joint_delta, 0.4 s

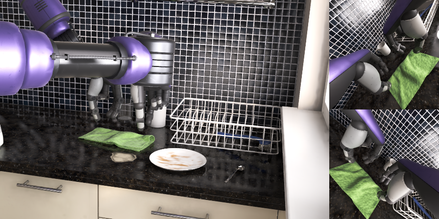R joints 86 -9 -94 58 -109 50 -154, 822 300 82, 0 0 -100, 67 74 0, 45, tips 26 46 218, 41 117 219, 11 118 219, -17 71 115, -37 69 105. L joints -44 141 15 119 45 -37 112, 730 459 81, 0 0 -100, -98 -21 0, 44, tips 26 -47 217, 41 -117 219, 11 -117 219, -18 -70 116, -37 -68 105. Torso joints 507. Camera -12 -1170 614, 52 81 -27, 85 -53 4

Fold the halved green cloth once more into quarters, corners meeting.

R480465502419533507435504t500498500i500503500m500502500r500500500l500500500 L446462552466550487416504t500502500i500497500m500497500r500500499l501500500
